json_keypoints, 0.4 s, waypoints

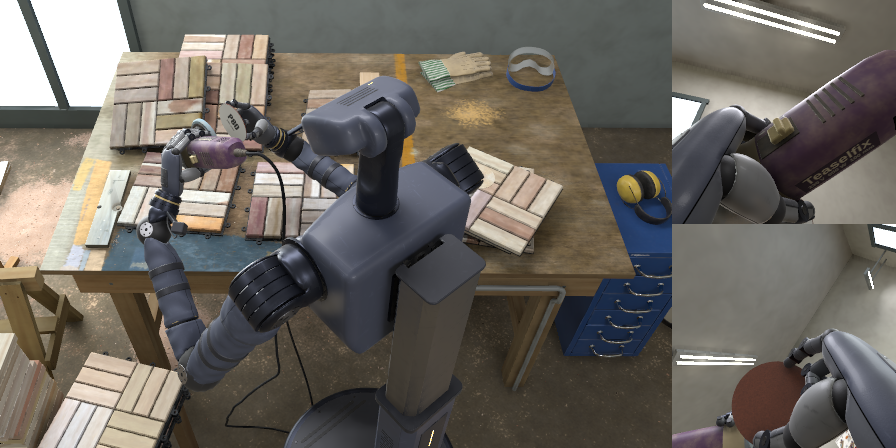R 582 -46 372, -37 78 51, 86 7 51, 51, tips 16 3 125, 16 92 125, 6 45 63, -10 43 56, -22 42 51. L 500 75 426, 5 -100 8, -42 -10 -90, 44, tips 18 -8 126, 19 -70 124, 4 -64 124, -12 -68 122, -28 -75 109. Base. Camera -496 557 1380, 50 -43 -75, -64 -77 1
{"right": {"points": [625.9, -139.8, 311.4, 551.5, -48.8, 354.2, 612.0, -43.6, 390.2], "thumb": [15.8, 2.7, 124.9], "index": [15.7, 92.0, 125.5], "middle": [6.3, 44.7, 63.0], "ring": [-9.9, 43.0, 55.8], "little": [-21.9, 41.9, 51.0]}, "left": {"points": [493.2, 194.0, 415.9, 486.3, 71.4, 396.8, 513.0, 77.7, 455.0], "thumb": [17.6, -7.5, 125.8], "index": [19.1, -70.1, 124.5], "middle": [3.7, -63.6, 124.3], "ring": [-12.2, -67.5, 122.1], "little": [-27.5, -75.5, 109.1]}, "base": [0.0, 0.0, 0.000]}

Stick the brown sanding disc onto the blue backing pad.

{"right": {"points": [623.8, -139.7, 312.7, 555.9, -48.2, 359.3, 603.2, -44.1, 387.5], "thumb": [15.6, 11.5, 125.6], "index": [15.8, 83.3, 125.9], "middle": [6.3, 44.8, 63.1], "ring": [-10.0, 43.2, 55.6], "little": [-21.5, 41.9, 51.1]}, "left": {"points": [490.5, 193.1, 419.5, 486.9, 71.4, 407.0, 507.4, 75.8, 450.4], "thumb": [20.9, -35.6, 124.7], "index": [19.5, -59.7, 122.2], "middle": [4.2, -57.4, 121.8], "ring": [-12.0, -64.8, 121.5], "little": [-26.8, -72.3, 109.2]}, "base": [0.0, 0.0, -0.214]}
